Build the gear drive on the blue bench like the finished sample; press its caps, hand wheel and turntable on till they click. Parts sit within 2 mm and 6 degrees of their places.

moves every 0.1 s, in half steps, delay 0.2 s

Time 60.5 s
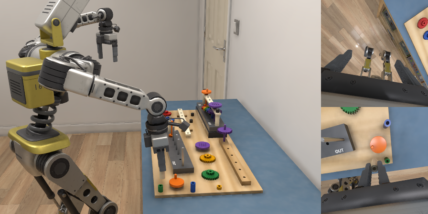C519 R503626493509600501512500401016e431548479 L436578671500600500570500429110e372539699

R549436558
R552444560
R548458555
R542472547
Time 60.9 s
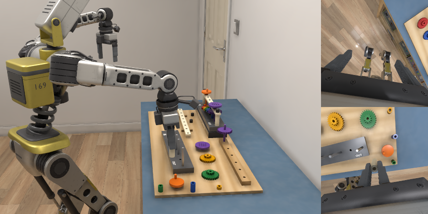C519 R513613504509600501512500401016e441545480 L436578671500600500570500429110e372539699

R528492532
R517506518
R508508506
hold
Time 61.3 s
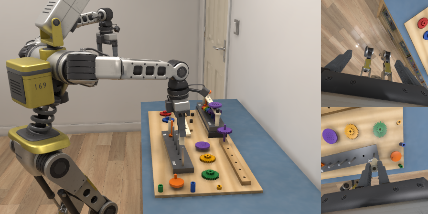C519 R520610511509600501512500401016e449545481 L436578671500600500570500429110e372539700

hold
hold
R500506500
R499512502
R499514502
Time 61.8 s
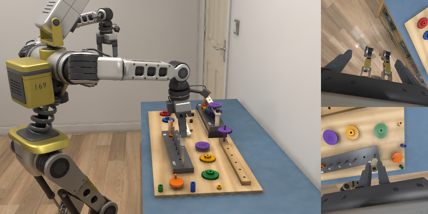C519 R520611512509600501512500401016e450545481 L436578671500600500570500429110e372539700

R500514500
R500514500
R500512500
R500508500
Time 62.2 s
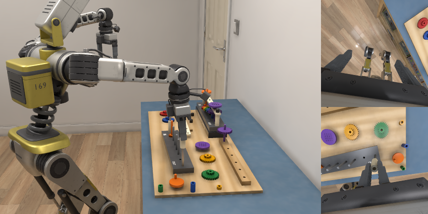C519 R520613512509600501512500401016e450545481 L436578671500600500570500429110e372539700

hold
hold
hold
R500518500e500508497
R501536498e508514499
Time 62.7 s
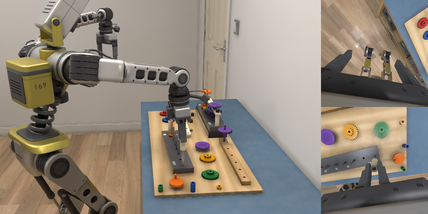C519 R520615512509600501512500401016e451546481 L436578671500600500570500429110e372539700

R502550501
R500554500
R500546500
R501536498
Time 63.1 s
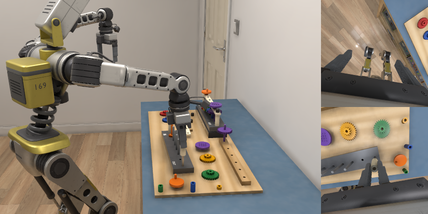C519 R520623512509600501511500401016e453548481 L436578671500600500570500429110e372539699

R500524500
R500514500
R500506500
R500502500
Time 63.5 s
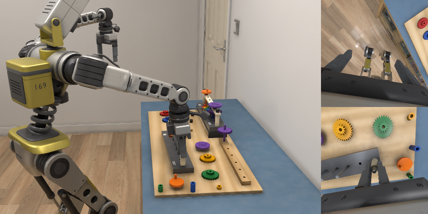C519 R520629512509600501512500401016e454548482 L436578671500600500570500429110e372539699

hold
hold
R500500500500500500512
hold
hold
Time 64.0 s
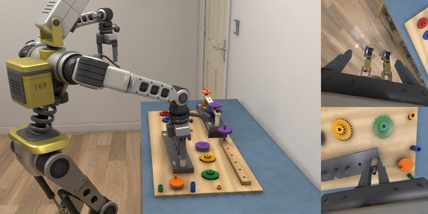C519 R520630512509600501512500401016e455548482 L436578671500600500570500429110e372539699

hold
R500492500
R500478500
R500460500
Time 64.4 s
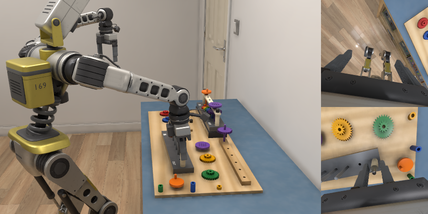C519 R520630512509600501512500401028e455548482 L436578671500600500570500429110e372539699

R500440500e481496495
R509430492500500497497
R522434479
R539456462500500497500
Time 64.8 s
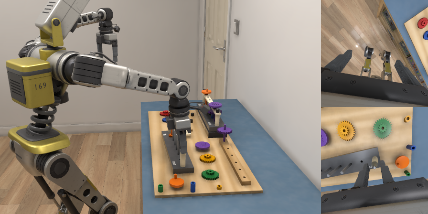C519 R520620512510600501512500401028e451547481 L436578671500600500570500429110e372539700

R556486447501500496500
R566512437501500496500
R569530434501500496500e541528506
R565542436501500493500
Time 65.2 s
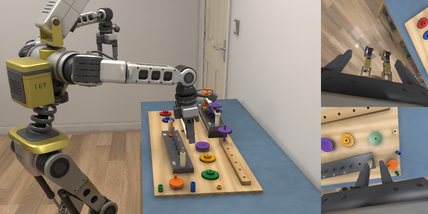C519 R529613502512599501512500401025e455548482 L436578671500600500570500429110e372539700

R562552439501500493500
R552556449499500494500
R539558462
R526552477500500497500
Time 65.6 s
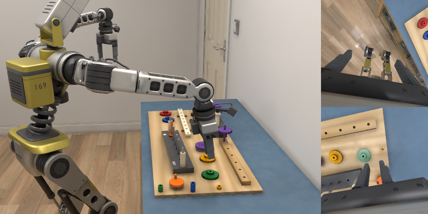C519 R543622489516599502512500401025e465554484 L436578671500600500570500429110e372539700

R511538489
R504522495
hold
R500502500
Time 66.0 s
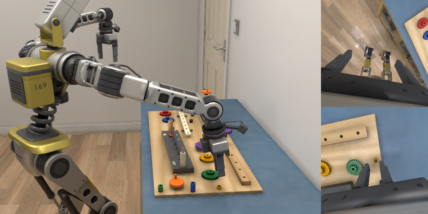C519 R547632485517598502512500401025e469557486 L436578671500600500570500429110e372539700

hold
hold
R498516499
R498532499
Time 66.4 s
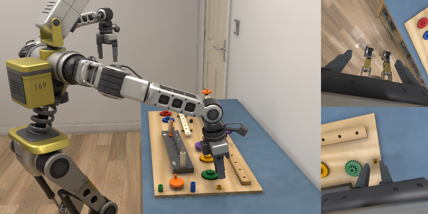C519 R547632485517598502512500401025e469557486 L436578671500600500570500429110e372539700

R498544499
R500546500
R500536500
R500522500
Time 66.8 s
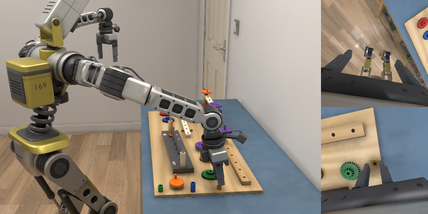C519 R547641484517598502512500401025e471558487 L436578671500600500570500429110e372539700

R500510500
R500504500
hold
R500500500500500500475
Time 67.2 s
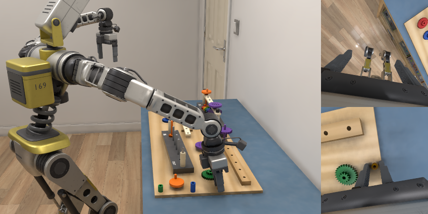C519 R547644484518598502512500401025e472559487 L436578671500600500570500429110e372539700

hold
hold
hold
hold
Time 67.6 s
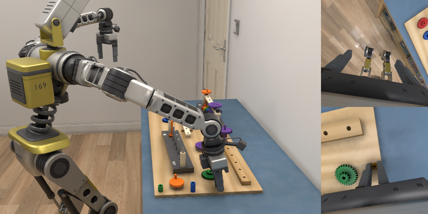C519 R547644484518598502512500401015e472559487 L436578671500600500570500429110e372539700

hold
R496484505e492502494
R495468514e480496490
R483456535
R473452558
R463454577
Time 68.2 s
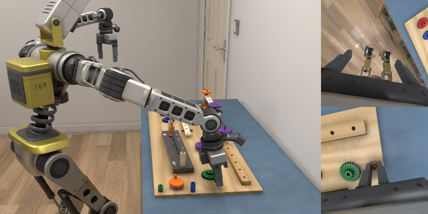C519 R546638488518598502512500401015e469558485 L436578671500600500570500429110e372539700

R459460589
R455466594e475480493
R457468595e485490496
R457468595e491492498
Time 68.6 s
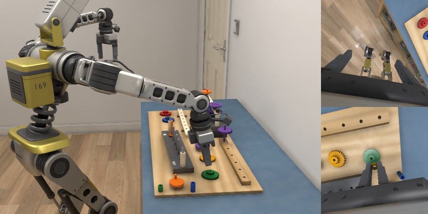C519 R537629506518598502511500401015e462552484 L436578671500600500570500429110e372539700

R455470597e497490500
R454470596e506498502
R457470595500500500500
R457472595
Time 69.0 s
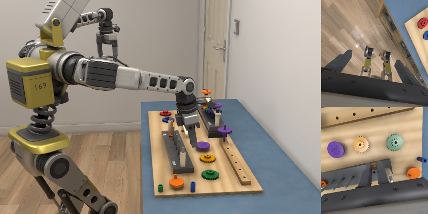C519 R528622527518598502512500401015e462551484 L436578671500600500570500429110e372539699

R455478597
R460488588
R465500574
R476514550
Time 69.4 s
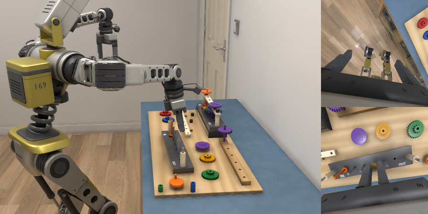C519 R520617544518598501512499401015e466551485 L436578671500600500570500429110e372539700

R489520524
R495516509
hold
hold
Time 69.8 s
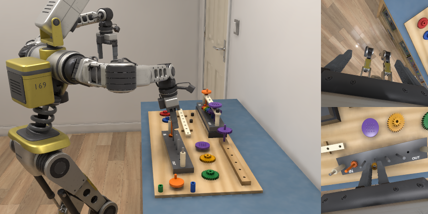C519 R515621554518598502511500401015e474554489 L436578671500600500570500429110e372539700

hold
R501504498
R501510498
R501514498
R500514500
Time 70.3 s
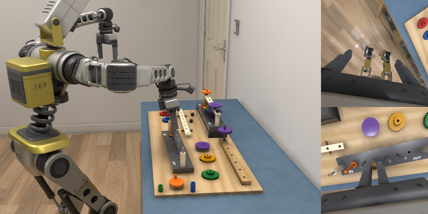C519 R515621553518598502511500401015e474554489 L436578671500600500570500429110e372539700

R500512500
R500512500
hold
hold
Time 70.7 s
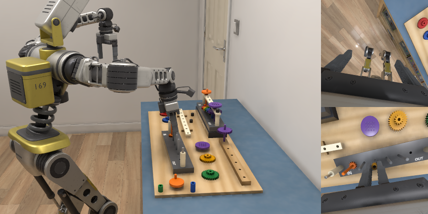C519 R515624553518598502512500401015e474554489 L436578671500600500570500429110e372539700

hold
R498516499
R498532499
R500544500
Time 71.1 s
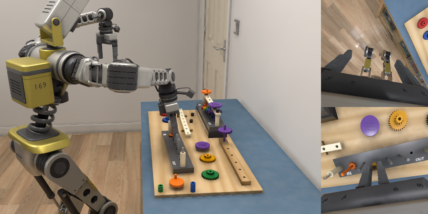C519 R515625553518598502512500401015e475554489 L436578671500600500570500429110e372539700

R500546500
R500540500
R500530500
R500520500
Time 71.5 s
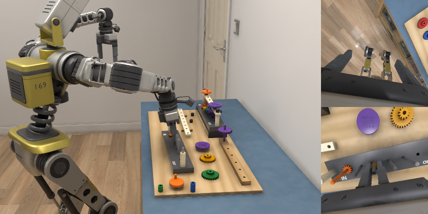C519 R515635553518598502511500401015e477555491 L436578671500600500570500429110e372539700

R500512500
hold
hold
hold
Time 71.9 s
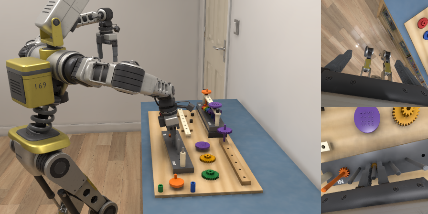C519 R515638553518598502512500401015e478556492 L436578671500600500570500429110e372539700

R500500500500500500511
hold
hold
hold
R500490500e495504496
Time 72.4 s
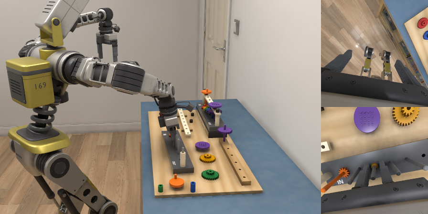C519 R515638553518598502511500401026e478556492 L436578671500600500570500429110e372539700

R500474500e489502491
R500448500
R500424500
R500406497
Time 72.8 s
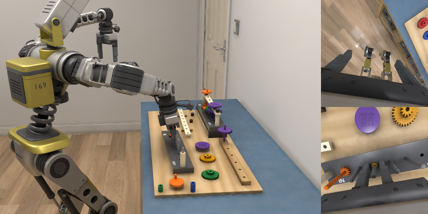C519 R515634553518598502511500401026e476555490 L436578671500600500570500429110e372539700

R498394493
R496396476
R491406455e450492476
R487436429500500503500e429490471
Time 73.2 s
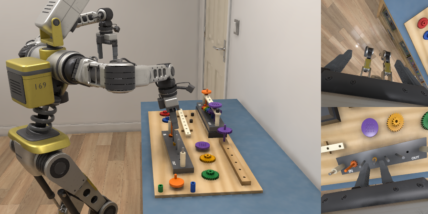C519 R515614552518598502512500401026e470553487 L436578671500600500570500429110e372539700

R481474407499500504500e409488467
R480508396499500504500e400486473
R479528393499500504500e403492481
R481536394499500504500e414500487
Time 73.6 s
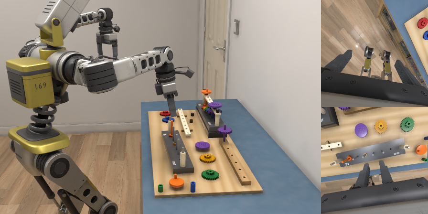C519 R512603536516599502512500401026e452551481 L436578671500600500570500429110e372539699

R481538394499500504500
R480540396499500504500
R480540396499500504500
R480542396498500503500e450516499
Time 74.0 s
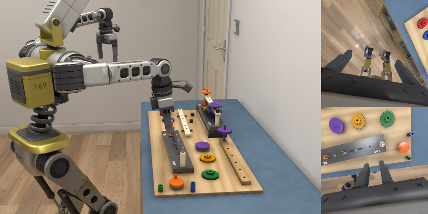C519 R507611513513599502512500401026e435551479 L436578671500600500570500429110e372539700

R480546398498500503500
R481552410499500504500
R486558426
R491554450499500502500
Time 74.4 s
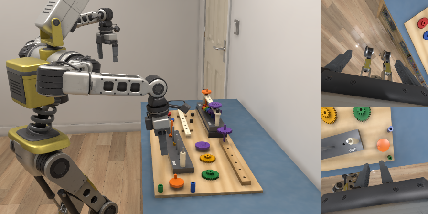C519 R503620491510599501511500401026e426554479 L436578671500600500570500429110e372539700

R495542474
R499526492
R500512497
hold
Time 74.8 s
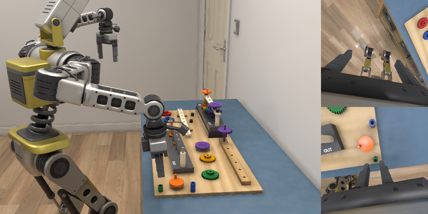C519 R501630482509600501511500401026e426556478 L436578671500600500570500429110e372539700

hold
R502514501e501512498
R500530500e504514498
R502544501e514504498
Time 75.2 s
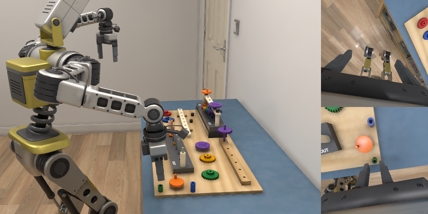C519 R501632482509600501511500401026e426558478 L436578671500600500570500429110e372539700

R500546500e518490499
R500534500e523486500
R500520500e517488501
R500510500
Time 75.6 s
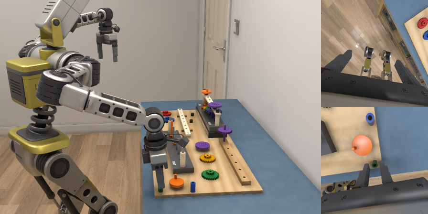C519 R501641482509600501512500401026e430557478 L436578671500600500570500429110e372539700

hold
hold
R500500500500500500474
hold
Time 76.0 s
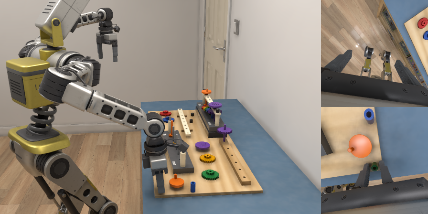C519 R501643482509600501511500401026e431556478 L436578671500600500570500429110e372539699

hold
hold
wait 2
R501484506
R502468514
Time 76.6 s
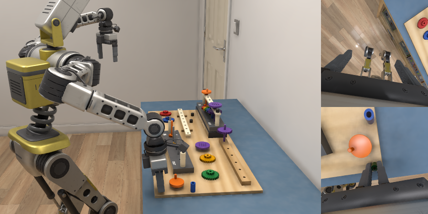C519 R501643482509600501511500401015e431556478 L436578671500600500570500429110e372539699

R507454536
R515450559
R522450580e522484502
R525454592e534490501
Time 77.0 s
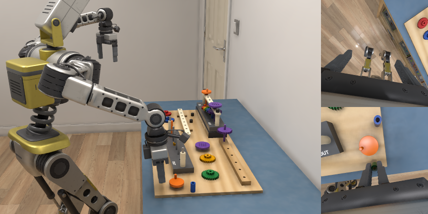C519 R503634489509600501511500401015e431552479 L436578671500600500570500429110e372539699

R525460598e544492501
R524464600e553494503
R524464600e559500505
R524464602e565502507
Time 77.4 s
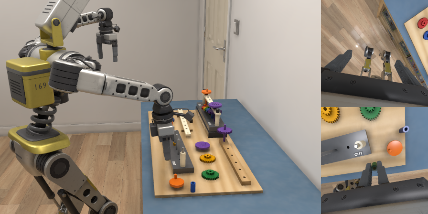C519 R508625510509600501511500401015e440550479 L436578671500600500570500429110e372539700

R524466602e576508513
R526470601e583518516
R523482591
R520494579
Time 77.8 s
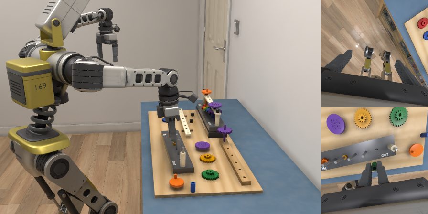C519 R513617531509600501512500401015e457552482 L436578671500600500570500429110e372539699

R514510551
R508518526
R503516510
hold
